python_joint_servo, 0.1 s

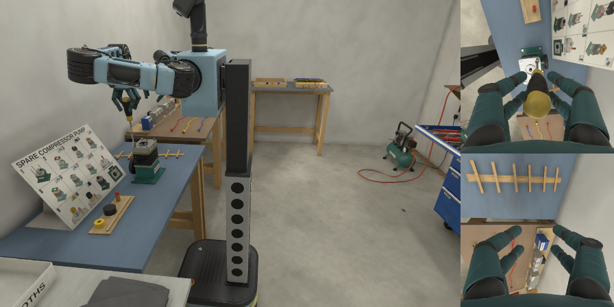R joints 86 90 -82 138 73 -82 38, 404 -327 325, 36 -9 -93, 92 19 34, 46, tips 18 -31 131, 19 31 131, -19 31 131, -19 -31 131. L joints 102 26 -89 112 -78 91 79, 375 27 361, 0 0 -100, 99 -12 0, 30, tips 19 23 131, 19 -23 131, -19 -22 131, -19 23 131. Torso joints 824. Base. Camera -204 1111 667, 11 -90 -42, -99 -12 0
right.servo_j([1.502, 1.579, -1.432, 2.410, 1.282, -1.439, 0.669])
right.gripper.move(0.046)
right.move_thumb(0.018, -0.031, 0.131)
right.move_index(0.019, 0.031, 0.131)
right.move_middle(-0.019, 0.031, 0.131)
right.move_ring(-0.019, -0.031, 0.131)
left.servo_j([1.786, 0.451, -1.558, 1.948, -1.353, 1.595, 1.380])
left.gripper.move(0.030)
left.move_thumb(0.019, 0.023, 0.131)
left.move_index(0.019, -0.023, 0.131)
left.move_middle(-0.019, -0.022, 0.131)
left.move_ring(-0.019, 0.023, 0.131)
torso.move(0.824)
base.move(0.000, 0.000, 0.000)

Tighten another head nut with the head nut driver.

left.servo_j([1.828, 0.447, -1.579, 1.940, -1.319, 1.582, 1.952])
left.move_middle(-0.019, -0.023, 0.131)
